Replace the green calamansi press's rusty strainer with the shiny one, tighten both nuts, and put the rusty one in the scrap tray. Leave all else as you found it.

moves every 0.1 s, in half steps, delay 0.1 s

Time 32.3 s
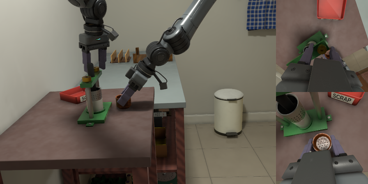C518 R479589503436576504507500600054e575490534 L458559506488599513574500568053e492466429

hold
hold
L500500500500500500466
hold
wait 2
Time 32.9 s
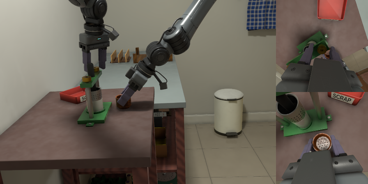C518 R479589503436576504507500600054e575490534 L458558506488598513573500568052e492466429

hold
hold
L500500498500502500500
L500500498500512500500
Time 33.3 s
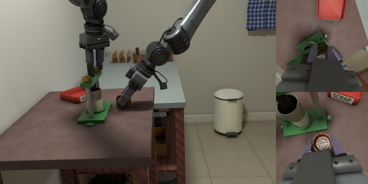C518 R479589504436576504507500600054e575490534 L458558506488598513573500568029e492466429

L500500498500522500500
L500500498500528500500
L500500498500528500500
L500500498500522500500
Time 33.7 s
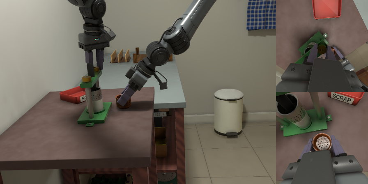C518 R479589504436576504507500600054e575490534 L458558507490598515583500556029e491465429

L500500498500514500500
L498500498498512500500
L498500500498512500500
L498500500500510500500
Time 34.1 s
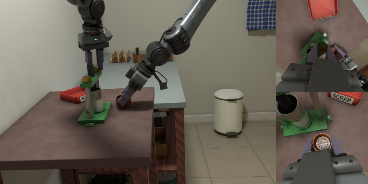C518 R479589504436576504507500600054e575490534 L458558506492599515588500547029e490464429

L500500498500510500500
L500500498500510500500
L498500498500510500500
L498500498500510500500
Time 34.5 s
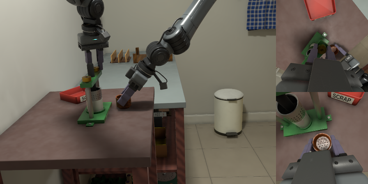C518 R479589504436576504507500600054e575490534 L458558506493599516591500541028e490464430

L498500498500510502500
L498500498500510502500
L498500498500512500500
L498500498498518500500
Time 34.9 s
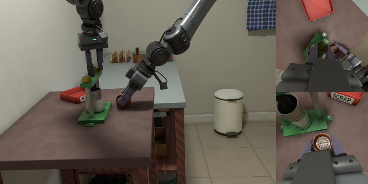C518 R479589504436576504507500600054e575490534 L458558507494598517594500534028e489463429

L500500498498524500500
L500500498500526500500
L498500500500524500500
L498500500500514500500
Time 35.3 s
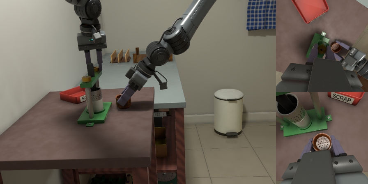C518 R479589504436576504507500600054e575490534 L459558506497598517599500517027e489461431

hold
hold
Le497492505
Le493484507
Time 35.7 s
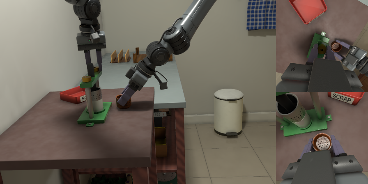C518 R479589504436576504507500600054e575490534 L459559506498599517599500513027e489461432

hold
Le491484508
L498500500500504502500
L498500500500510502500e493486507
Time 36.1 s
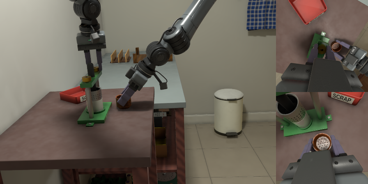C518 R479589503436576504507500600054e575490534 L459559506498598517599500513027e487458433

L498500500500516502500
L498500500502520502500
L498500500502520502500
L498500500500516500500
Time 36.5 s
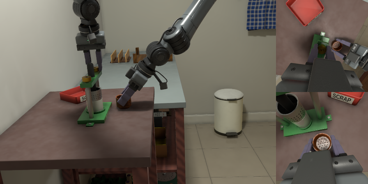C518 R479589504436576504507500600054e575490534 L459559506500598518600500503027e486456434

L500500500500496500500
hold
hold
hold
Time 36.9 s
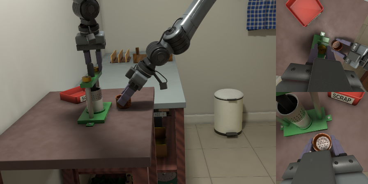C518 R479589504436576504507500600054e575490534 L459559506500598518600500502027e486456434

hold
L500500500500498500526
hold
hold
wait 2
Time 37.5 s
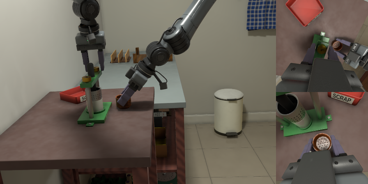C518 R479589503436576504507500600054e575490534 L458559506500598518600500503050e486456434

hold
L500496500
L500486498
L499480494500498500500
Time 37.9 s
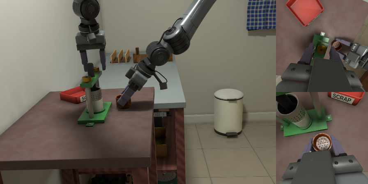C518 R479589504436576504507500600054e575490534 L459558506500598518600500503053e486456434

L497480482500494500500
L497486466500492500500
L497494442498486500500
L495502422498478498500
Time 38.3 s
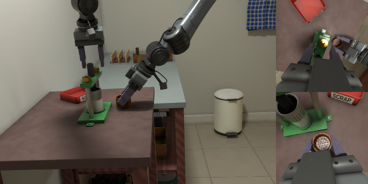C518 R479589504436576504507500600054e575490534 L458554501498598518600500508053e481456425

L494500407500474498500
L494496405500474500500e482510396
L495496422500478500500
L497500444500484500500
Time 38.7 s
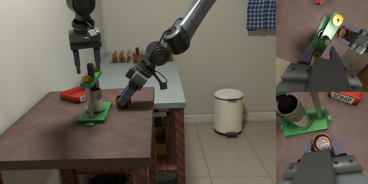C518 R479589503436576504507500600054e575490534 L457554481495598517596500527053e476459403

L500510467500492500500
L499520486
L499524496500498500500
L500522498
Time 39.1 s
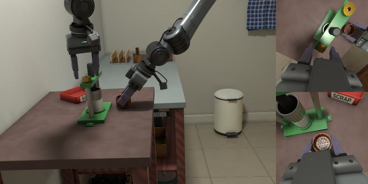C518 R479589504436576504507500600054e575490534 L456556475494598517594500533053e477461395

L500512500
hold
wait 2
L500500500500500500466
hold
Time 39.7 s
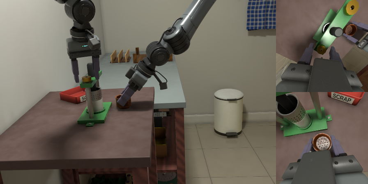C518 R479589503436576504507500600054e575490534 L456558475494598517594500533053e477462396

hold
hold
hold
hold
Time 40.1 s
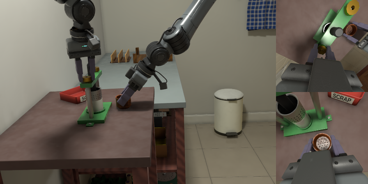C518 R479589503436576504507500600054e575490534 L456559474494598517594500534027e477462396

L502500500500504500500
L502500500500514500500
L502500500500524500500
L502500500500528500500
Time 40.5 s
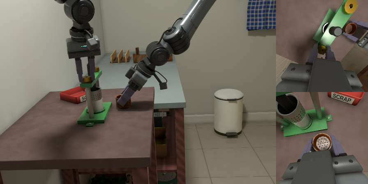C518 R479589504436576504507500600054e575490534 L456559474495598517596500527027e477462396

L502500500498528500500
L502500500498530500500
L502500500500528500500
L502500500500520500500
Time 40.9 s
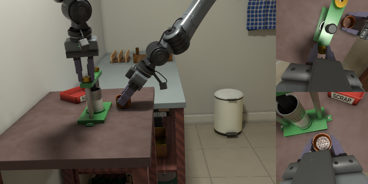C518 R479589504436576504507500600054e575490534 L456559474498598517600500507027e476460397

L500500500500492500500
hold
hold
hold
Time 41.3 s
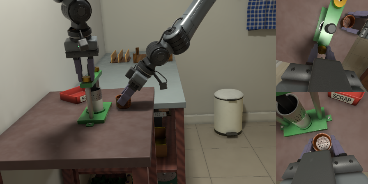C518 R479589503436576504507500600054e575490534 L456559474498598517600500507027e476460397

hold
L500500500500498500526
hold
hold
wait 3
